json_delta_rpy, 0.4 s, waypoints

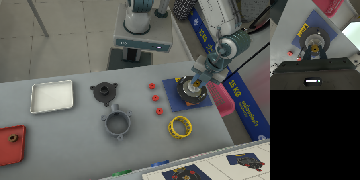R 499 262 928, 0 1 -100, 50 87 1, 24. Camera 844 -38 1463, -46 7 -88, -6 99 11

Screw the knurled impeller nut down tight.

{"arm": {"position": {"x": 0.5, "y": -0.5, "z": 0.2}, "rotation": {"roll": -0.4, "pitch": 0.5, "yaw": -52.5}, "grip": 0.00}}
